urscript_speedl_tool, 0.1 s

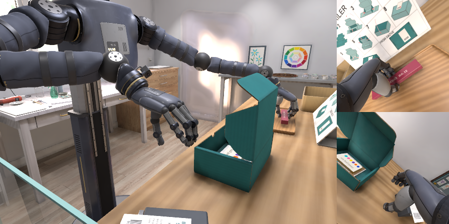R 13 201 441, 23 97 -11, 87 -26 -43, 67, tips 15 6 125, 21 88 126, 4 88 125, -12 88 122, -27 90 109. L 546 312 931, 3 100 -2, -86 3 50, 23, tips 15 -26 124, 21 -64 125, 4 -64 125, -12 -63 122, -27 -60 109. Base. Camera 1195, 0 29 96, 100 2 0

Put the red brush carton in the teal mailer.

speedl(in_tool([0.000, 0.000, 0.000, 0.00, 0.00, 0.00]), a=5) # right
rq_move(77) # right
set_thumb([0.000, 0.000, 0.000]) # right
set_index([0.000, 0.000, 0.000]) # right
set_middle([0.000, 0.000, 0.000]) # right
set_ring([0.000, 0.000, 0.000]) # right
set_little([0.000, 0.000, 0.000]) # right
speedl(in_tool([0.005, -0.004, -0.194, 0.00, 0.00, 0.00]), a=5) # left
rq_move(234) # left
set_thumb([0.000, 0.000, 0.000]) # left
set_index([0.000, 0.000, 0.000]) # left
set_middle([0.000, 0.000, 0.000]) # left
set_ring([0.000, 0.000, 0.000]) # left
set_little([0.000, 0.000, 0.000]) # left
set_base([0.000, 0.000, 0.00])
